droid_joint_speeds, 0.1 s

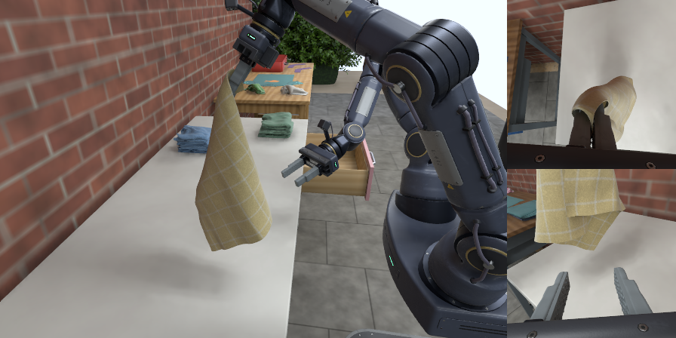R joints 52 40 61 141 -15 -29 -51, 438 -65 1023, 70 65 -31, 68 -73 0, 50. L joints -24 34 29 54 -62 96 30, 558 74 1292, 51 24 -83, -4 -95 -30, 2. Torso joints 531. Base. Camera 378 729 1457, 18 -87 -46, -98 -19 -3

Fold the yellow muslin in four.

[0.00, 0.00, 0.00, 0.00, 0.00, 0.00, 0.00, 0.55, 0.06, -0.02, 0.05, 0.06, -0.03, -0.13, -0.52, 0.97, 0.000, 0.000, 0.000, 0.00]
